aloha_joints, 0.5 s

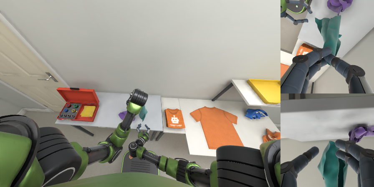R joints -72 -9 81 -63 -101 5, 376 3 73, 88 7 -47, -9 100 0, 32, tips 0 -25 146, 12 24 147, -12 24 147. L joints -33 7 130 -31 -100 -131, 469 27 338, 16 -18 -97, 88 46 6, 0, tips 0 2 145, 12 0 146, -12 -2 148. Torso joints 754. Base. Camera 105 6 951, 59 5 -81, 8 -100 0
[-0.571, 0.115, 2.268, -0.541, -1.739, -2.278, 0.00, 0.000, 0.002, 0.145, 0.012, 0.000, 0.146, -0.012, -0.002, 0.148, -1.250, -0.157, 1.414, -1.104, -1.769, 0.093, 0.25, 0.000, -0.025, 0.146, 0.012, 0.024, 0.147, -0.012, 0.024, 0.147, 0.754, 0.000, 0.000, 0.000]

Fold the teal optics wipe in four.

[-0.571, 0.115, 2.268, -0.541, -1.739, -2.279, 0.00, 0.000, -0.017, 0.133, 0.012, 0.015, 0.138, -0.012, 0.016, 0.138, -1.192, -0.137, 1.387, -1.126, -1.717, 0.074, 0.15, 0.000, -0.016, 0.143, 0.012, 0.017, 0.145, -0.012, 0.017, 0.145, 0.754, 0.000, 0.000, 0.000]
